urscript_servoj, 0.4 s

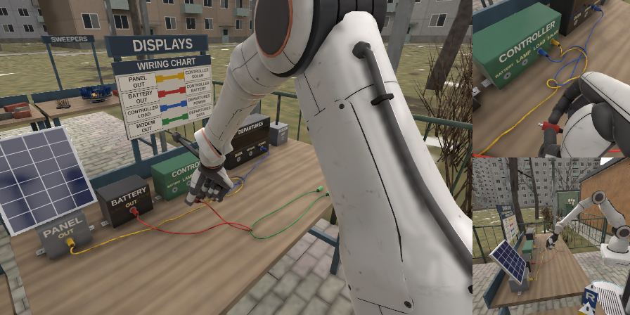R joints -7 31 102 -14 24 61, 719 115 91, 3 48 -87, 70 -64 -32, 0, tips 25 51 154, 26 80 156, 9 64 89, -14 61 80, -31 59 72. Torso joints 537. Base. Camera 32 186 594, 85 -27 -44, -31 -95 -1
servoj([-0.1163, 0.5475, 1.7765, -0.2467, 0.4125, 1.0597])
rq_move(255)
set_thumb([0.025, 0.051, 0.154])
set_index([0.026, 0.080, 0.156])
set_middle([0.009, 0.064, 0.089])
set_ring([-0.014, 0.061, 0.080])
set_little([-0.031, 0.059, 0.072])
set_torso([0.537])
set_base([0.000, 0.000, 0.0000])

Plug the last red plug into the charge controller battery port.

servoj([-0.1975, 0.6713, 1.6575, -0.8023, 0.5205, 1.8157])
set_thumb([0.026, 0.060, 0.150])
set_index([0.028, 0.071, 0.151])
set_middle([0.010, 0.064, 0.089])
set_ring([-0.014, 0.061, 0.079])
set_base([0.000, 0.000, -0.0002])
